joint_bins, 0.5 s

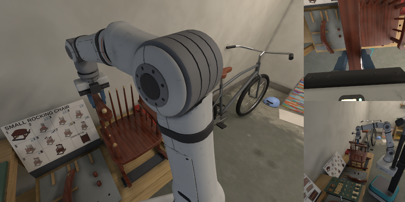R joints -32 13 92 0 75 9, 477 265 536, 1 0 -100, 40 -92 0, 34. Torso joints 485. Base. Camera 7 133 907, 75 -16 -64, -20 -98 0

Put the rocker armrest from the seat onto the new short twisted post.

128 134 149 128 101 128 0 128 128 128 128
